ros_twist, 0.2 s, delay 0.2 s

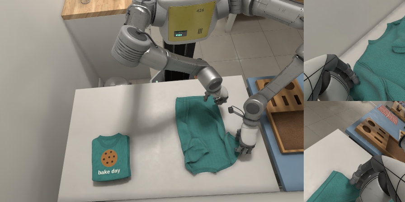R 471 69 93, 0 -25 -97, -1 97 -25, 39, tips 14 23 134, 25 78 135, 6 78 135, -11 79 131. L 695 162 25, 3 0 -100, -98 17 -3, 36, tips 14 -25 134, 25 -77 135, 7 -77 135, -11 -77 131. Base. Camera 868 -201 938, -45 -4 -89, 8 99 -8

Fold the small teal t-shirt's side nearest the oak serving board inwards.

right_twist: {linear: {x: 0.000, y: 0.000, z: 0.000}, angular: {x: 0.00, y: 0.00, z: 0.00}}
right_gripper: {position: 0.038}
right_thumb: {thumb_x: 0.000, thumb_y: 0.000, thumb_z: 0.000}
right_index: {index_x: 0.000, index_y: 0.000, index_z: 0.000}
right_middle: {middle_x: 0.000, middle_y: 0.000, middle_z: 0.000}
right_ring: {ring_x: 0.000, ring_y: 0.000, ring_z: 0.000}
left_twist: {linear: {x: 0.000, y: 0.000, z: 0.000}, angular: {x: 0.00, y: 0.00, z: 0.00}}
left_gripper: {position: 0.036}
left_thumb: {thumb_x: 0.000, thumb_y: 0.000, thumb_z: 0.000}
left_index: {index_x: 0.000, index_y: 0.000, index_z: 0.000}
left_middle: {middle_x: 0.000, middle_y: 0.000, middle_z: 0.000}
left_ring: {ring_x: 0.000, ring_y: 0.000, ring_z: 0.000}
cmd_vel: {linear: {x: 0.000, y: 0.000}, angular: {z: 0.00}}
